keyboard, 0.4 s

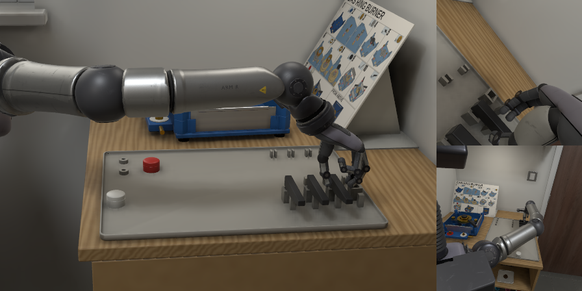R 218 495 1140, 0 100 0, 99 0 12, 24, tips 12 21 104, 20 57 106, 5 58 105, -8 34 55. Base. Camera 549, 1 36 93, 100 -2 0

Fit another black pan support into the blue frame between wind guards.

> f2 x2 thumb -1 2 0 index 0 -2 0 middle 0 -2 0
